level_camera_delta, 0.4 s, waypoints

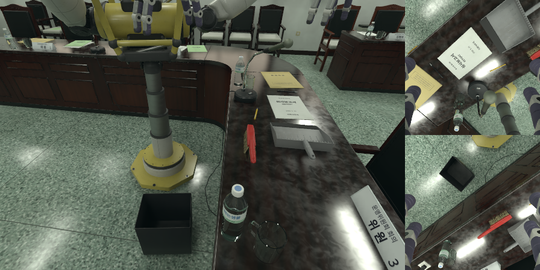R -117 122 855, 0 100 0, 72 0 70, 202, tips 29 -117 235, 29 116 235, -29 116 235, -29 -116 235. L 554 120 1049, 0 100 0, -72 0 -70, 202, tips 29 117 235, 29 -117 235, -29 -117 235, -29 117 235. Camera 1359, 0 59 81, 100 -1 0

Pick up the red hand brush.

R500500499500500500478t500514499i500486499m500486499r500514499 L488511485500504500478t500486500i500515500m500515500r500484500
